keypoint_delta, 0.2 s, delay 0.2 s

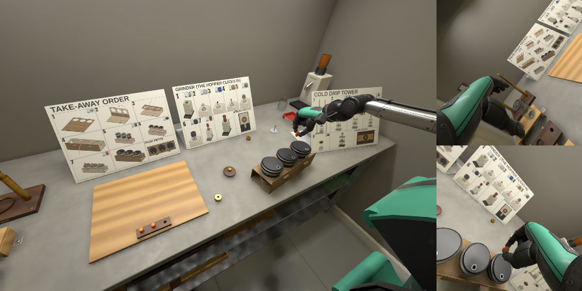R 326 377 547, 2 98 18, -46 -15 87, 0, tips 15 37 124, 16 59 125, 7 45 63, -10 42 56, -22 42 51. L -533 327 79, -23 88 41, 6 43 -90, 96, tips 15 10 124, 21 -104 125, 4 -104 125, -12 -105 122, -28 -102 104. Base. Head -26 36. Camera 572, 2 64 77, 100 -4 0

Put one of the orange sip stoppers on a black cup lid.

R578540521495501456500506468t501513496i502488496m500500500r500501500l501499501 L500500500t500500500i500500500m500500500r500500500l500499499 E500500
